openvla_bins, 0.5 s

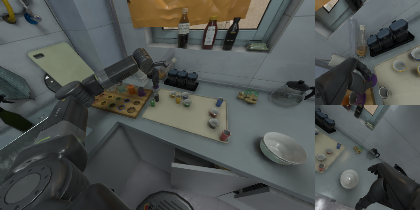R 429 62 201, 8 71 70, 52 -63 58, 96, tips 15 -12 123, 21 106 124, 4 106 125, -13 107 122, -28 104 102. L -12 -132 664, 8 71 70, -22 70 -68, 6, tips 15 -33 125, 24 -53 126, 7 -54 125, -10 -42 56, -22 -42 51. Base. Head 32 37. Camera 1274, -8 -71 -70

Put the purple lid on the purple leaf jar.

127 128 128 128 128 128 255 128 128 128 128 128 128 128 128 128 128 128 128 128 128 128 57 117 126 129 135 135 0 128 128 128 128 128 128 128 128 128 128 128 128 128 128 128 128 128 128 128 128
